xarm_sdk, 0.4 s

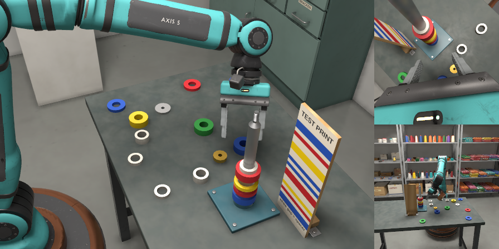R 609 -303 146, -27 -38 -88, -77 64 -4, 73. Camera 119 -851 812, 39 64 -66, 85 -52 1
arm.set_servo_cartesian([609.0, -302.7, 146.4, -177.4, -28.0, -130.9])
arm.set_gripper_position(563)

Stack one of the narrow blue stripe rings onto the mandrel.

arm.set_servo_cartesian([670.8, -218.8, 121.1, -178.3, -27.6, -130.6])
